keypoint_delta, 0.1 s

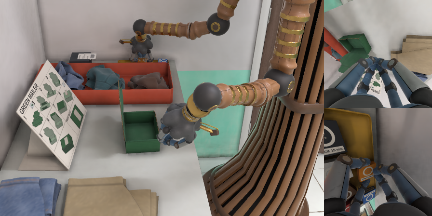R -99 930 2062, -1 82 57, 68 -41 60, 28, tips 0 -44 177, 0 -8 168, -8 3 170, -53 2 180. L 29 778 1041, -39 83 39, 51 55 -66, 0, tips 0 7 179, 11 -1 181, 3 -12 181, -7 -4 179. Base. Camera 976, 1 53 85, 100 -2 0

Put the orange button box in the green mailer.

R501487500509494510489506492t500503499i490508493m508488491r504497499 L500500500t500473481i458501467m497542468r537504472 B500500500
